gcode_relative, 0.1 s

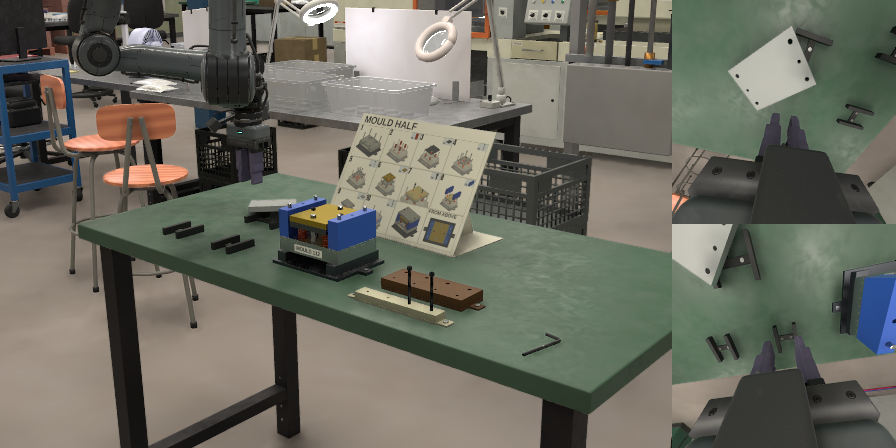R 189 0 154, 0 0 -100, 25 -97 0, 31. L 301 200 170, 0 0 -100, -94 -34 0, 14. Base. Camera -714 -1732 622, 52 80 -29, 83 -55 -2

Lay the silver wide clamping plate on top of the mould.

T1 G91 G1 X0.0 Y0.0 Z0.0 A0.0 B0.0 C0.0 S30.1
M100 (base) -6.0 25.5 0.0
